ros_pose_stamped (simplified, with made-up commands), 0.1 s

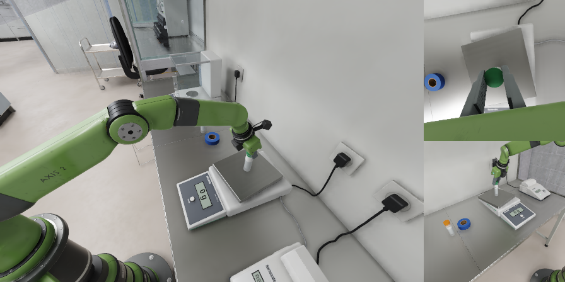R 542 -402 186, 34 -25 -91, -60 -80 0, 30. Camera 76 -446 669, 66 30 -69, 41 -91 0
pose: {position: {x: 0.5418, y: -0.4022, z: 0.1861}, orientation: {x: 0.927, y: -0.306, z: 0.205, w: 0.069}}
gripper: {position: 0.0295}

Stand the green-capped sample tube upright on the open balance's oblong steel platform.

pose: {position: {x: 0.5416, y: -0.4017, z: 0.1820}, orientation: {x: 0.927, y: -0.306, z: 0.205, w: 0.069}}
gripper: {position: 0.0250}
